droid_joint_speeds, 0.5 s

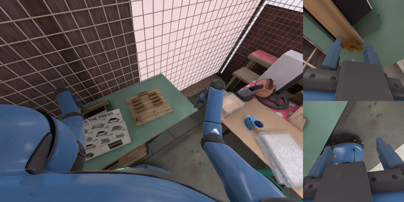R joints 2 33 79 0 -112 -2, 617 -234 202, 0 0 -100, 0 -100 0, 94. L joints 55 43 42 0 -86 -148, 420 694 102, -1 -2 -100, -100 7 0, 51. Torso joints 722. Base. Camera 102 19 879, 57 14 -81, 24 -97 0

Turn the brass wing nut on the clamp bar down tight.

[0.00, 0.00, 0.00, 0.00, 0.00, 0.00, 0.00, 0.04, 0.07, -0.10, 0.00, 0.16, -0.04, 0.89, 0.000, 0.000, 0.000, 0.000]
